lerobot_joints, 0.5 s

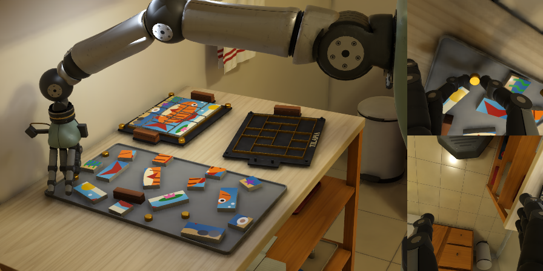R joints 129 0 -110 107 -59 32 109, 405 73 1057, 0 0 -100, 0 100 0, 126, tips 0 -75 145, 23 74 147, 0 74 147, -23 74 147. L joints -3 102 -67 47 -32 52 -105, 131 885 887, 1 -1 -100, 100 10 0, 14, tips 0 17 145, 23 -91 139, 0 -16 147, -23 -95 135. Torso joints 737. Base. Camera -1057 202 1632, 86 25 -45, 25 -97 -6
{"right_j1.pos": 129.1, "right_j2.pos": -0.1, "right_j3.pos": -109.6, "right_j4.pos": 107.2, "right_j5.pos": -59.2, "right_j6.pos": 31.7, "right_j7.pos": 109.2, "right_grip.pos": 100, "right_thumb_x.pos": 0.0, "right_thumb_y.pos": -75.3, "right_thumb_z.pos": 145.1, "right_index_x.pos": 23.0, "right_index_y.pos": 73.6, "right_index_z.pos": 146.7, "right_middle_x.pos": 0.0, "right_middle_y.pos": 73.6, "right_middle_z.pos": 146.7, "right_ring_x.pos": -23.0, "right_ring_y.pos": 73.6, "right_ring_z.pos": 146.7, "left_j1.pos": -2.8, "left_j2.pos": 102.0, "left_j3.pos": -67.4, "left_j4.pos": 46.7, "left_j5.pos": -31.7, "left_j6.pos": 52.2, "left_j7.pos": -105.4, "left_grip.pos": 11, "left_thumb_x.pos": 0.0, "left_thumb_y.pos": 16.5, "left_thumb_z.pos": 144.5, "left_index_x.pos": 23.0, "left_index_y.pos": -90.8, "left_index_z.pos": 138.7, "left_middle_x.pos": 0.0, "left_middle_y.pos": -15.5, "left_middle_z.pos": 146.6, "left_ring_x.pos": -23.0, "left_ring_y.pos": -95.3, "left_ring_z.pos": 135.5, "t1.pos": 737.0, "forward.pos": 0.0, "left.pos": 0.0, "turn_left.pos": 0.0}

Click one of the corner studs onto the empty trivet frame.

{"right_j1.pos": 129.1, "right_j2.pos": -0.1, "right_j3.pos": -109.6, "right_j4.pos": 107.2, "right_j5.pos": -59.2, "right_j6.pos": 31.7, "right_j7.pos": 109.2, "right_grip.pos": 100, "right_thumb_x.pos": 0.0, "right_thumb_y.pos": -75.3, "right_thumb_z.pos": 145.1, "right_index_x.pos": 23.0, "right_index_y.pos": 73.6, "right_index_z.pos": 146.8, "right_middle_x.pos": 0.0, "right_middle_y.pos": 73.6, "right_middle_z.pos": 146.8, "right_ring_x.pos": -23.0, "right_ring_y.pos": 73.6, "right_ring_z.pos": 146.8, "left_j1.pos": 11.0, "left_j2.pos": 113.3, "left_j3.pos": -70.6, "left_j4.pos": 71.0, "left_j5.pos": -37.3, "left_j6.pos": 39.2, "left_j7.pos": -95.2, "left_grip.pos": 0, "left_thumb_x.pos": 0.0, "left_thumb_y.pos": 13.5, "left_thumb_z.pos": 143.5, "left_index_x.pos": 23.0, "left_index_y.pos": -95.5, "left_index_z.pos": 135.0, "left_middle_x.pos": 0.0, "left_middle_y.pos": -10.2, "left_middle_z.pos": 145.0, "left_ring_x.pos": -23.0, "left_ring_y.pos": -95.9, "left_ring_z.pos": 135.1, "t1.pos": 736.9, "forward.pos": 0.1, "left.pos": -0.1, "turn_left.pos": 0.0}
